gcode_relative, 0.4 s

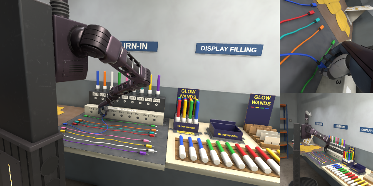R 426 94 41, 23 6 -97, -28 96 -1, 7, tips 12 29 104, 20 48 105, 6 49 105, -9 36 47, -18 35 42. Base. Camera -379 -569 421, 88 43 -20, 45 -89 5

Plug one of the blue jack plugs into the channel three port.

G91 G1 X7.8 Y2.5 Z1.3 A0.1 B1.4 C-1.8 S0.0
M100 (thumb) 0.0 1.0 -1.0
M100 (middle) -0.6 -2.1 -1.6
